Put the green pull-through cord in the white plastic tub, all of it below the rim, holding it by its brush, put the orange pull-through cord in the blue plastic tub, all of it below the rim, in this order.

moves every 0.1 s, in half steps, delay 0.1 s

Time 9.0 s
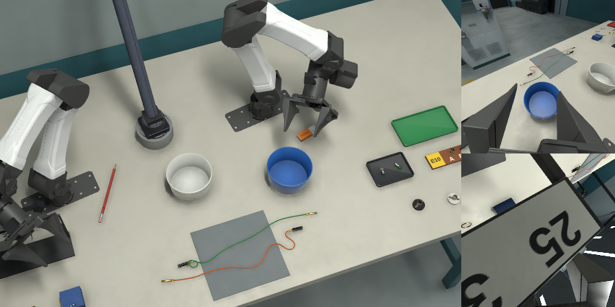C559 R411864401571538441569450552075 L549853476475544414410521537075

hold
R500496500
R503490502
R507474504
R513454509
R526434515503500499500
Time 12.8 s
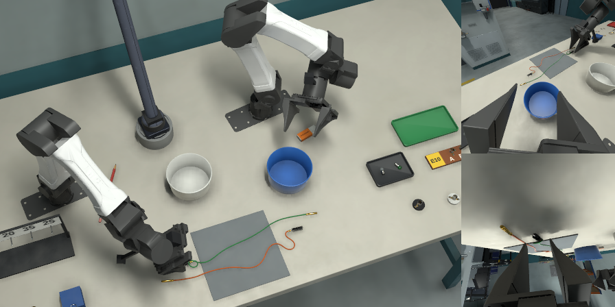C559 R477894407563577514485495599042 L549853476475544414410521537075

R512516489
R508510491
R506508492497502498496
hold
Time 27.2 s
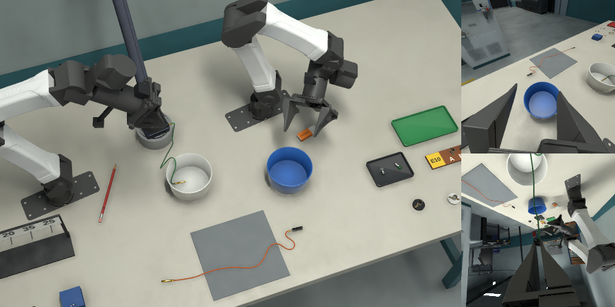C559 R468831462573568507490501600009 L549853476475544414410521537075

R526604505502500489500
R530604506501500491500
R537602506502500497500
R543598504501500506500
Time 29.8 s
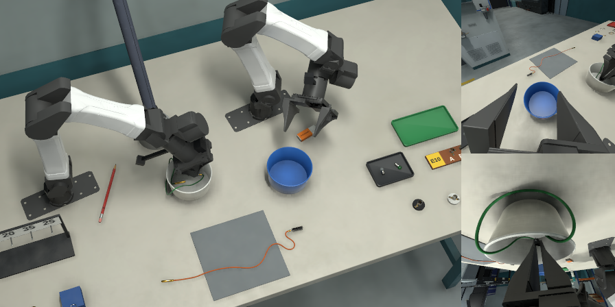C559 R482887463543590504490501600009 L549853476475544414410521537075

R462404499504500472500
R455408499506500463500
R449412497505500460500
R455410496504500457500
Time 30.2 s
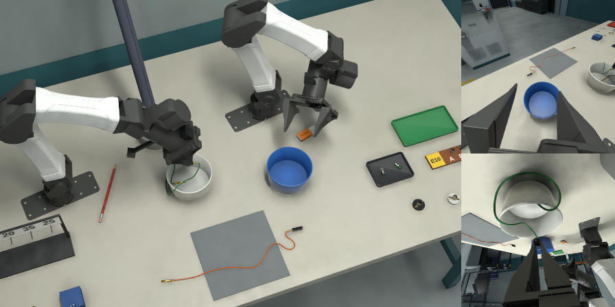C559 R478872463556582506490500599009 L549853476475544414410521537075

R468400493504502462500
R477388492502502468500
R482376491501502477500
R484364492
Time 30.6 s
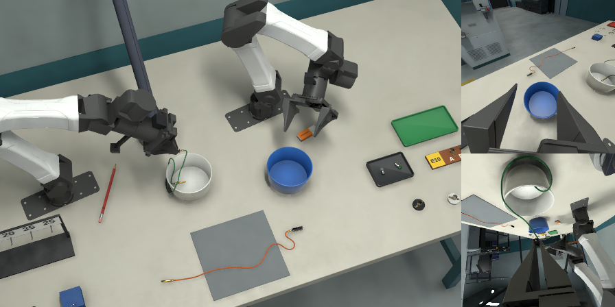C559 R472857463573568508489499599009 L549853476475544414410521537075

R484360492
R483362493
R479370491
R474380492
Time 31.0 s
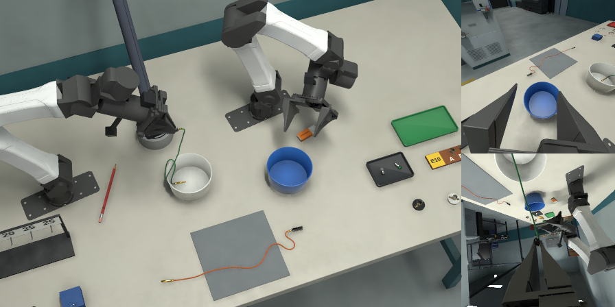C559 R474832462580559508490500600009 L549853476475544414410521537075

R473396494
R471410497
R471432500
R471454500
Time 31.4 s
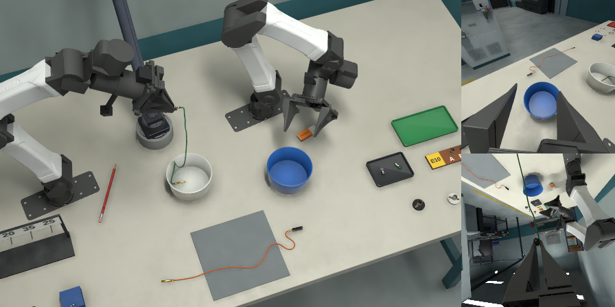C559 R474811461581558507491500600009 L549853476475544414410521537075

R473486501
R477514499
R479540498
R482558498
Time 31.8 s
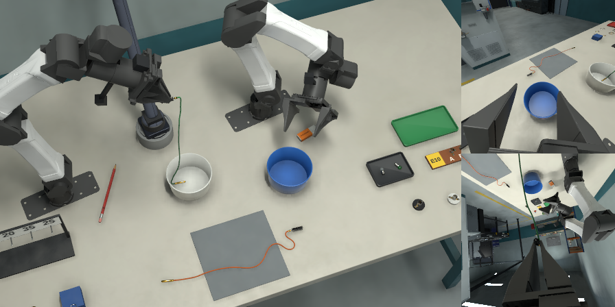C559 R473804461578561508490500600009 L549853476475544414410521537075

R488572499
R498574499
R510578499
R516580501
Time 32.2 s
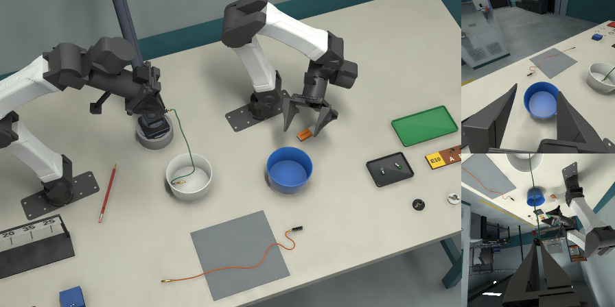C559 R468815461573568507491499600009 L549853476475544414410521537075

R519584503
R521588504
R521596504
R521602504
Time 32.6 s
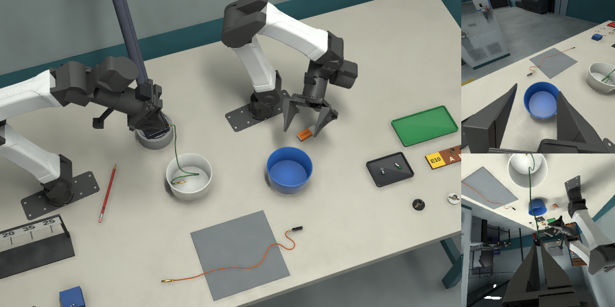C559 R467831461572569508490499600009 L549853476475544414410521537075

R524604507499500487500
R530604506499500490500
R538602504498502496500
R547600502498502503500
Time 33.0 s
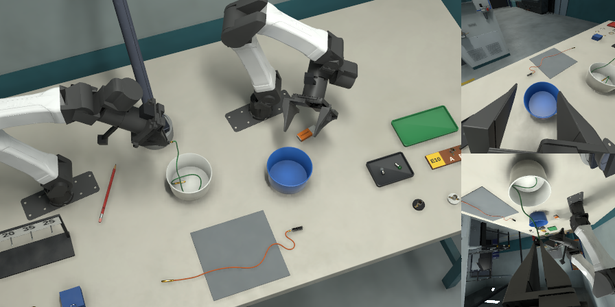C559 R467850462571570508489499599009 L549853476475544414410521537075

R554598502497502515500
R558600503498502525500
R560598504498502532500
R556596506497502537500
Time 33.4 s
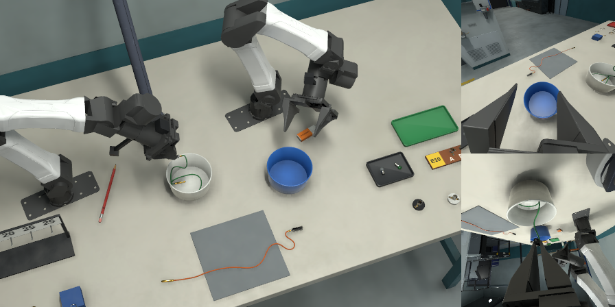C559 R472867463564577506490500599009 L549853476475544414410521537075

R548590508498500532500
R536586507498500528500
R523576506500500522500
R517564504502500516500
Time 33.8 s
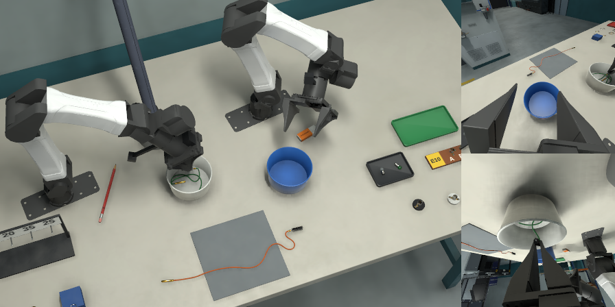C559 R479882463548588504490501599009 L549853476475544414410521537075

R515544503502500508500
R512530503
hold
R511506505
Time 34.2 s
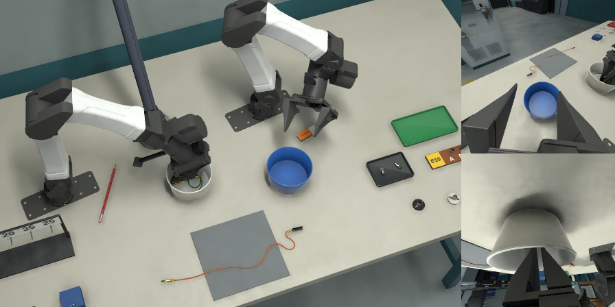C559 R480891463540592503490501599009 L549853476475544414410521537075

hold
hold
R505502503503500499511
hold
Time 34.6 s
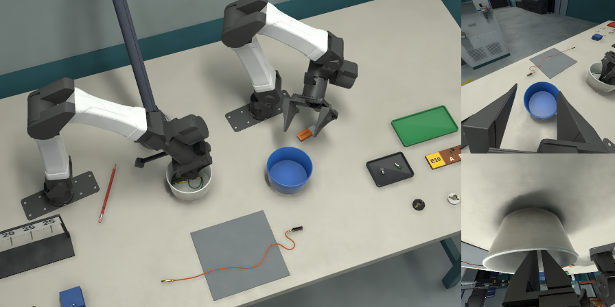C559 R481891463540591503490501599009 L549853476475544414410521537075

hold
hold
R503498502501500498500
R503488502
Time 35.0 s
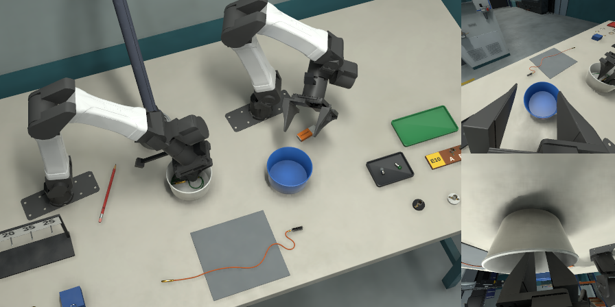C559 R481892463540592504490500599020 L549853476475544414410521537075

R502474504502500497500
R501448503502502494500
R493426500502502494504
R477408492501504491500
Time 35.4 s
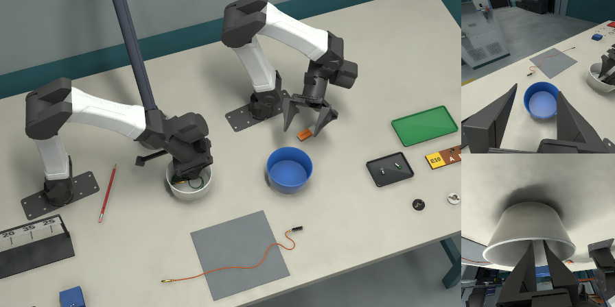C559 R482887464543590504490500599021 L549853476475544414410521537075

R453402483501506491508
R421406471501510491500
R392414460501512491509
R369428451501516491500
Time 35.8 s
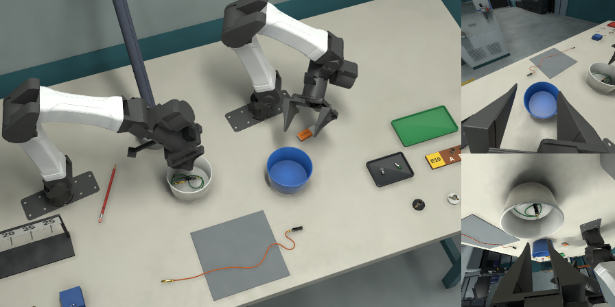C559 R478872461552585504492500600041 L549853476475544414410521537075

R359440449501518491506
R365450453500516493500
R378460460501514496500
R403474469501510498500
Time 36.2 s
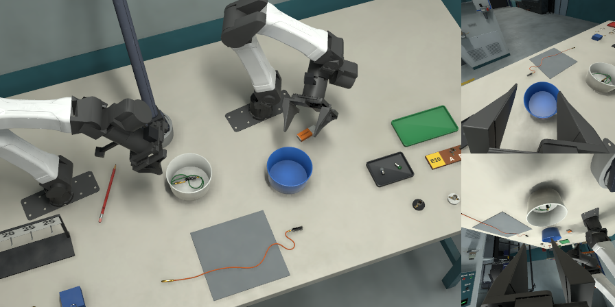C559 R461860453561579499501500600047 L549853476475544414410521537075

R426486482502506501500
R450496493
R468502501501498506503
hold
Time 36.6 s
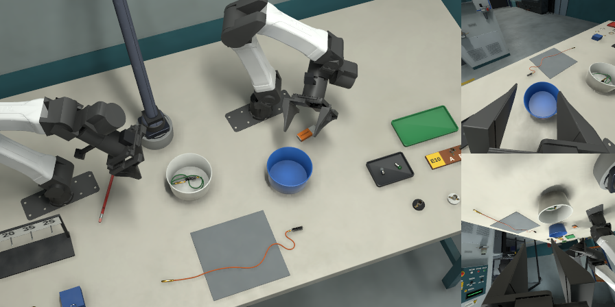C559 R451856449563577496506500600048 L549853476475544414410521537075

hold
hold
hold
hold
L498504492504504493500
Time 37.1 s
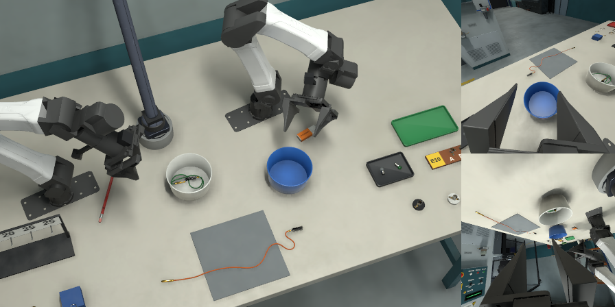C559 R450857450562578496506500600050 L549853476475544414410521537075

L497510483513508484500
L496520466527514467500
L500534450539518452500
L507544435550520435500
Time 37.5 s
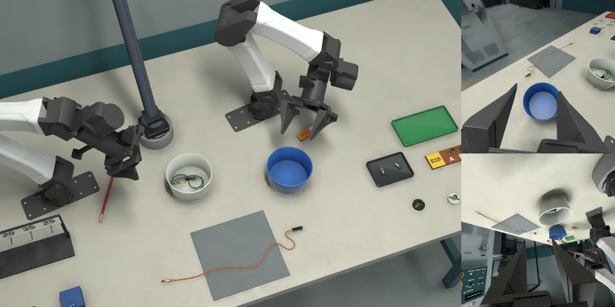C559 R450857450562578496506500600050 L546853474472550418415526546075

L517554425558518423500
L527558420560516413500
L537558416562512404500
L539558416562512400500
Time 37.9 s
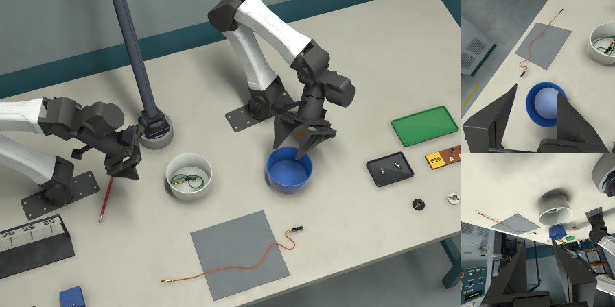C559 R450857450562578496506500600050 L541859464477576439438537569075

L541558417562512397495
L543558418562512397500
L542558420562514397485
L541558424560516396500
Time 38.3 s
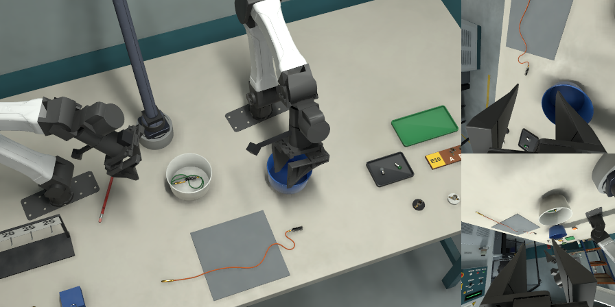C559 R450857450562578496506500600050 L540867450507593464469536588061

L535558430560520398492
L531554439560522403500
L531548446555520410497
L532534463547516423500
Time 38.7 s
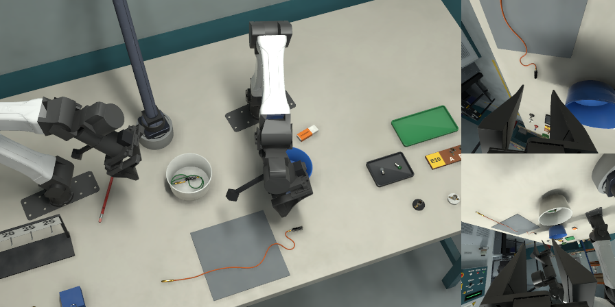C559 R450857450562578496506500600050 L540876436544589485495519598049

L529522481537512438500
L527506496
hold
L517494507508500484500
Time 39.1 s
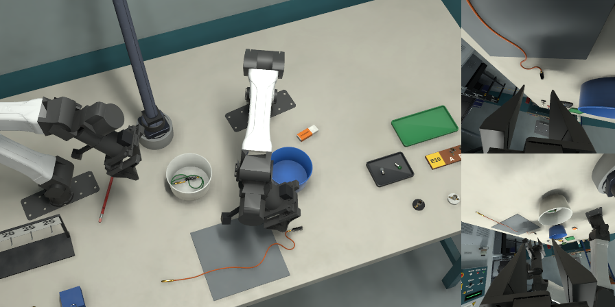C559 R450857450562578496506500600050 L542881431565575495505503600049

L513494506
hold
L508498503501500496497
L515508503502500497500
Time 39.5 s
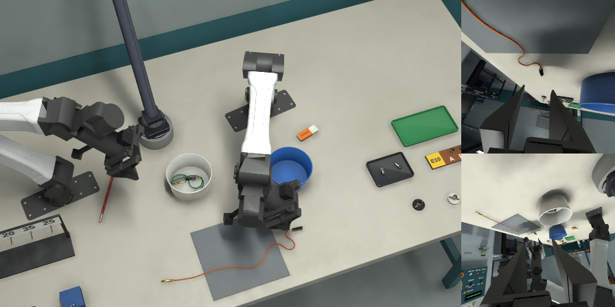C559 R450857450562578496506500600050 L544880432568573496506500600048

L525520502504502498496
L540540501507504497500
L552556498509506497500
L547566495
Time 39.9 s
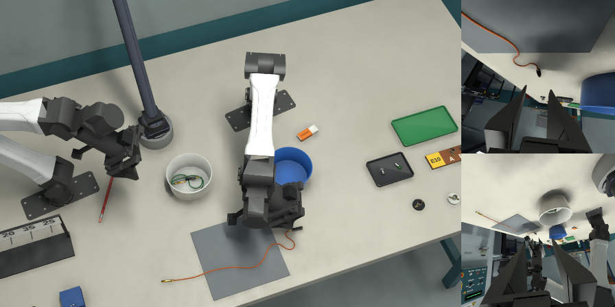C559 R450857450562578496506500600050 L547883433569573499505497600042

L534564489505506496500
L521552487
L512540486
hold
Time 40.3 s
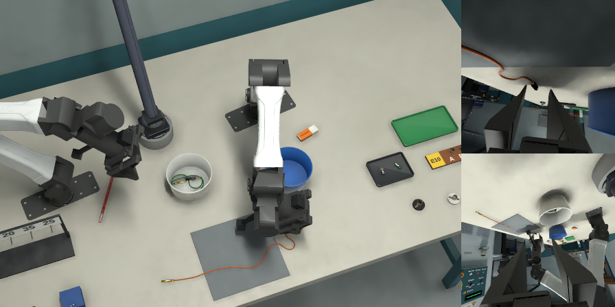C559 R450857450562578496506500600050 L552893434569572501506492600042

hold
L504514491496502499496
hold
L503512492497500501496
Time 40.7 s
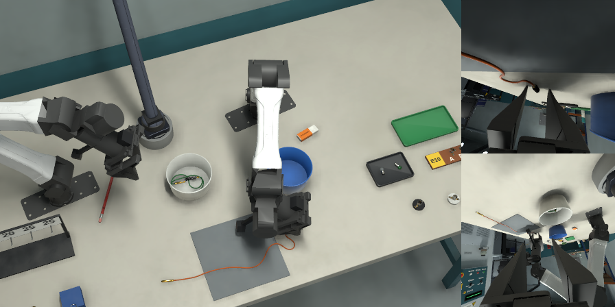C559 R450857450562578496506500600050 L552893433570571500507493599038

hold
L502512497500500500496
hold
L504512498500500500496
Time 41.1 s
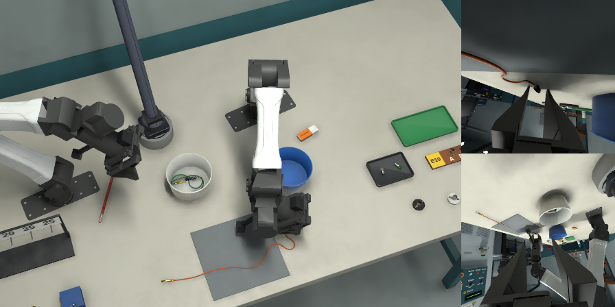C559 R450857450562578496506500600050 L552893433570571499508494600031

hold
L503512499502500501496
hold
L503512499501500503496
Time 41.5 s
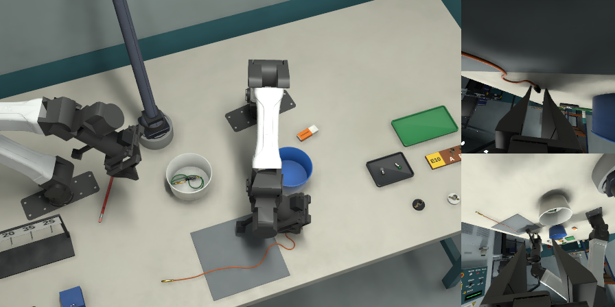C559 R450857450562578496506500600050 L552893433570571499508494599025

hold
L503512499501500503496
hold
L503512499501500503496
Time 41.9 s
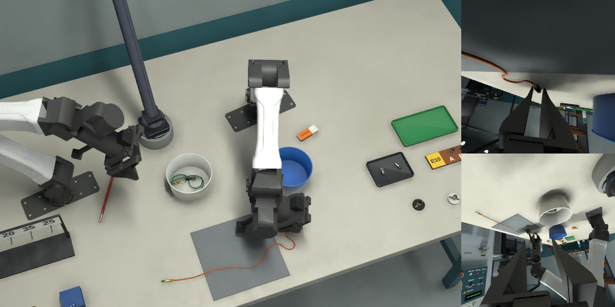C559 R450857450562578496506500600050 L552893433570571499508494599018

hold
L502512501501498503496
hold
L502512501501498503497
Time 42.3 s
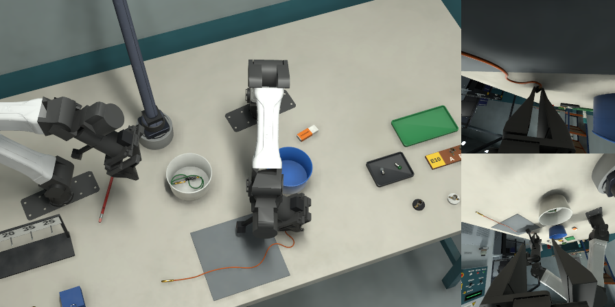C559 R450857450562578496506500600050 L552893432570571498508494599012

hold
L502512501501498503497
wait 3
L500504500499498502500
L500494500496498502500
L503472499494500501500
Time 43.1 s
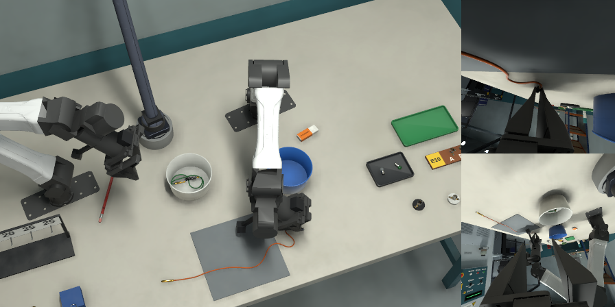C559 R450857450562578496506500600050 L552893432570571498508494599009

L503446499492502502500
L503412499490508501500
L501386503492516497500
L501364506494526494500
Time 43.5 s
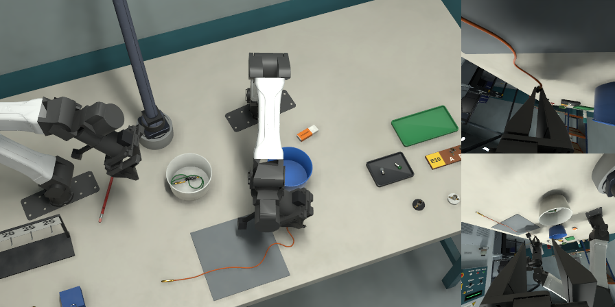C559 R450857450562578496506500600050 L553885431570571494509500600009

L501350510498536492500
L504342515501542488500
L506338516504546486500
L505340518506548484500
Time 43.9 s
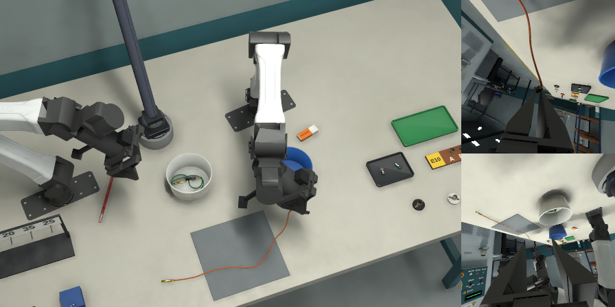C559 R450857450562578496506500600050 L553863431570568478523508597009

L503342517508550484500
L502344518508552484500
L499344519508552484500
L499348519508552484500
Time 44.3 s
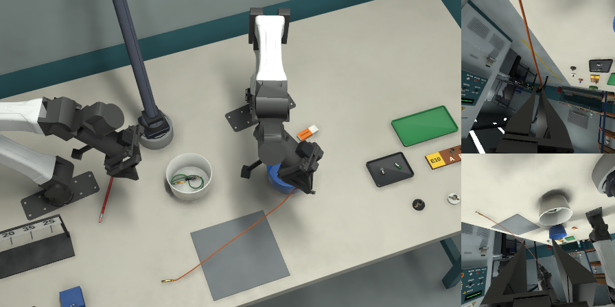C559 R450857450562578496506500600050 L553838431569562461543509590009

L502352518510552485500
L503356517510552485500
L501360517510552485500
L494380516512550486500
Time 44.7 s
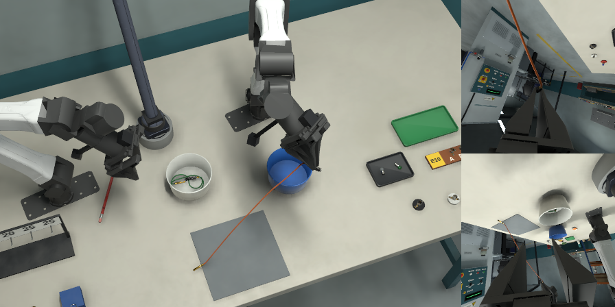C559 R450857450562578496506500600050 L555813432563555445561509579009

L491402518515544488500
L491434518517536489500
L491464521517528492500
L493492522
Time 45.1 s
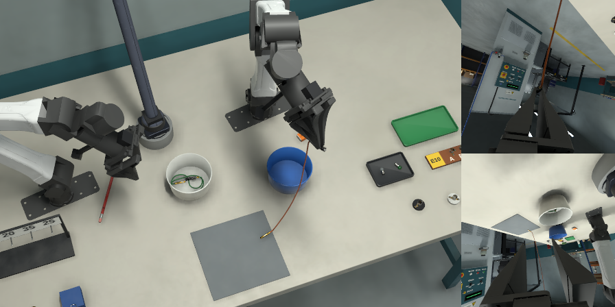C559 R450857450562578496506500600050 L554794432556550433574506567009

hold
hold
hold
hold
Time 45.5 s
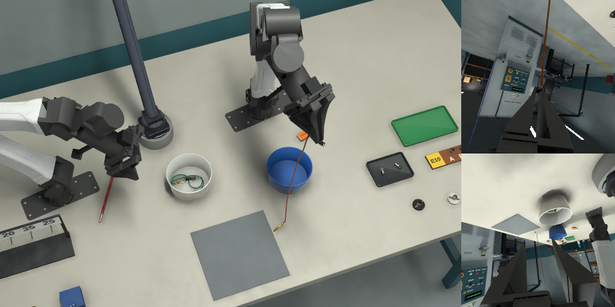C559 R450857450562578496506500600050 L554793434553552433578501563009

hold
hold
hold
hold
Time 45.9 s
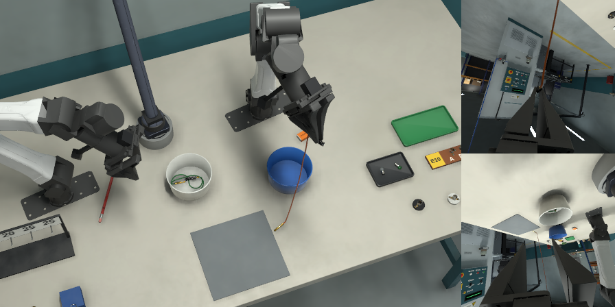C559 R450857450562578496506500600050 L554794434553553433578500562009

hold
hold
hold
hold
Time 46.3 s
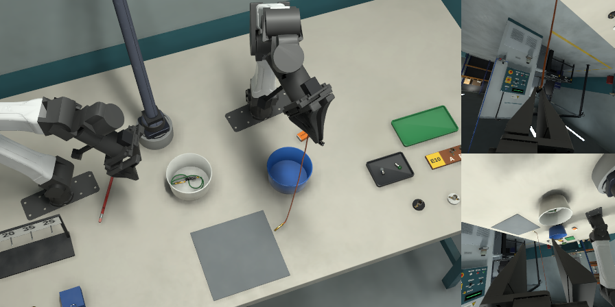C559 R450857450562578496506500600050 L554794434553553433578500562009

hold
hold
hold
hold
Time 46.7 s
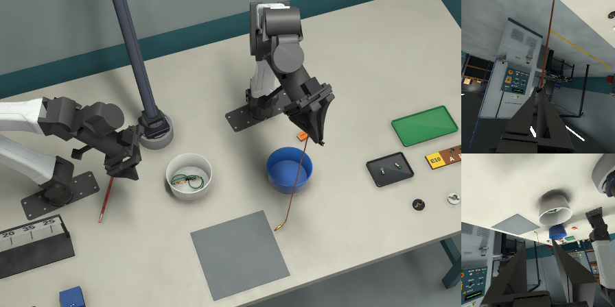C559 R450857450562578496506500600050 L554794434553553433578500562009

hold
hold
hold
hold
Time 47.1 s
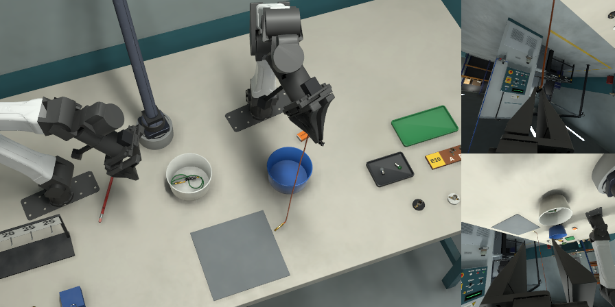C559 R450857450562578496506500600050 L554794434553553433578500562009

hold
hold
hold
hold
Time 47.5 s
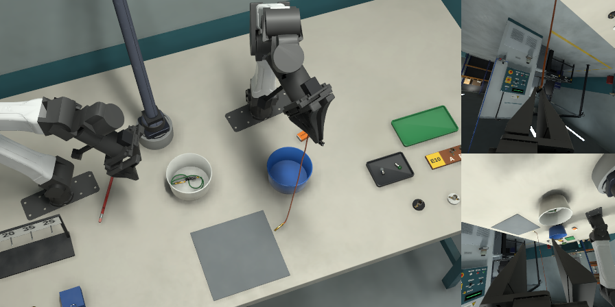C559 R450857450562578496506500600050 L554794434553553433578500562009

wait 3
L494504498503506499500
L488502492503510499500
L477502484500520500500
L468496476498528499500
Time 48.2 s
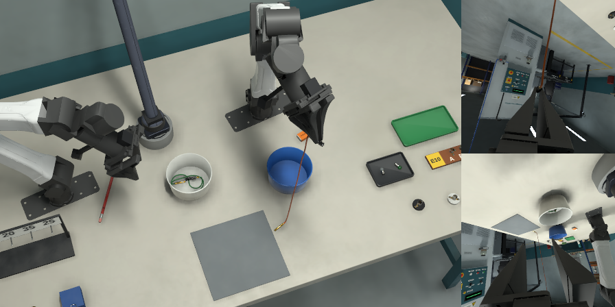C559 R450857450562578496506500600050 L553794434552553433579500561009

L457488467493536496500
L451472462487540494500
L455456463481538492500
L463442468476534489500
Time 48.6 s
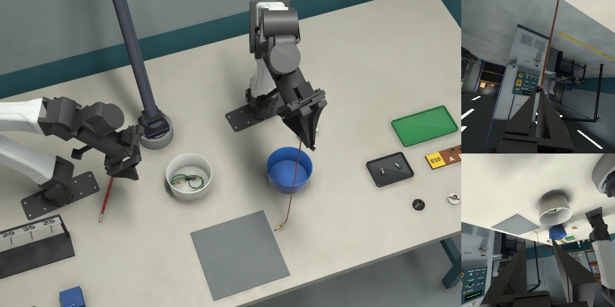C559 R450857450562578496506500600050 L548794431542552426587499550009

L474426481470524487500
L484412494467516485500
L494398513462506482500
L501388527460500481500
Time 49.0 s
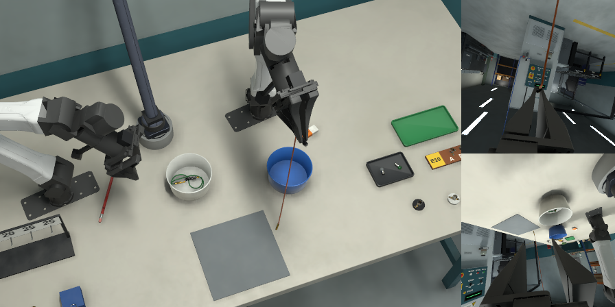C559 R450857450562578496506500600050 L544787429536543417592500540009

L511386545460496481500
L516394559463492483500
L519412568469490484500
L517434572477488487500
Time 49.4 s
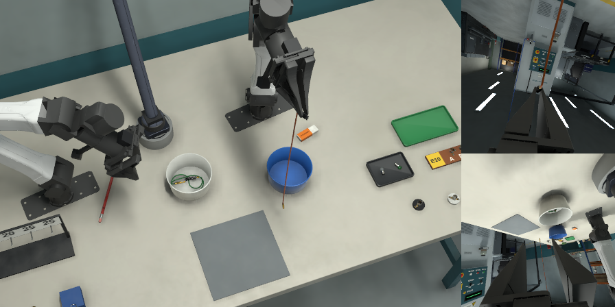C559 R450857450562578496506500600050 L544771436538523410592501539009

L518458574487488491500
L518476574494488494500
L521490577499488497500
L519502580506488499500
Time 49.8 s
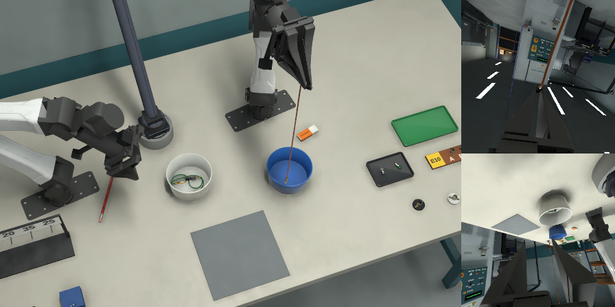C559 R450857450562578496506500600050 L546763446542514410590501543009

L518508582507488500500
L516512580509488501500
L516514573
L514514565509490501500
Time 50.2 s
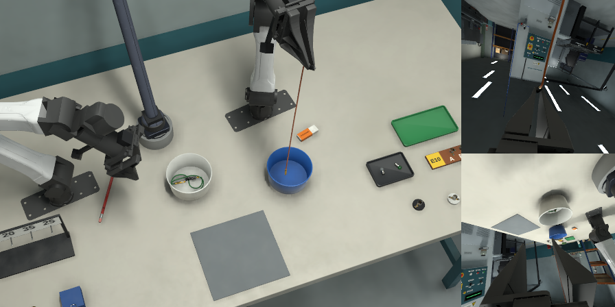C559 R450857450562578496506500600050 L548762457546514412589501546009

L512514551
L509512537
L508512524506494502500
hold
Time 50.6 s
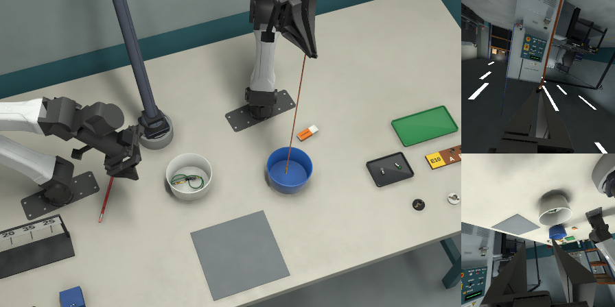C559 R450857450562578496506500600050 L549763464548516414587500549009

hold
hold
hold
hold
